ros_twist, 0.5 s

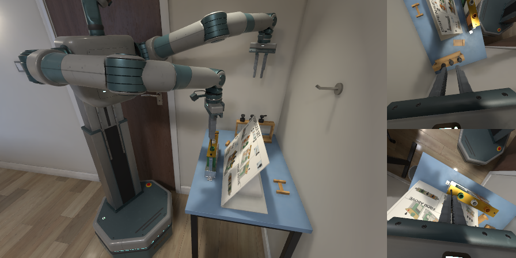R 560 174 1008, -1 0 -100, -75 66 1, 4. L 575 598 1204, -1 -4 -100, -95 -30 2, 26. Base. Camera 944 -422 1431, -56 68 -48, 78 63 -1

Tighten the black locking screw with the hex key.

right_twist: {linear: {x: 0.000, y: -0.001, z: -0.001}, angular: {x: 0.00, y: 0.00, z: 0.00}}
right_gripper: {position: 0.000}
left_twist: {linear: {x: 0.004, y: 0.011, z: 0.012}, angular: {x: 0.01, y: 0.01, z: 0.00}}
left_gripper: {position: 0.026}
cmd_vel: {linear: {x: 0.000, y: 0.000}, angular: {z: 0.000}}
